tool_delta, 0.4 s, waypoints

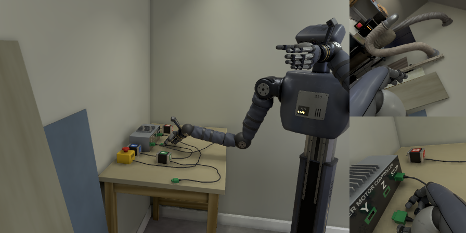R -47 591 1704, -71 70 13, 17 -1 99, 21, tips 15 22 124, 15 72 125, 6 44 74, -10 40 66, -21 39 59. L 357 7 961, -100 -2 7, 7 -14 99, 96, tips 15 12 123, 21 -106 124, 4 -106 125, -13 -107 122, -28 -104 102. Base. Camera 614, 1 24 97, 100 -2 0

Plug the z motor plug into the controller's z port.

R495499513500500501499t500500500i500499500m500500500r500500500l500500500 L500500500 B500500500
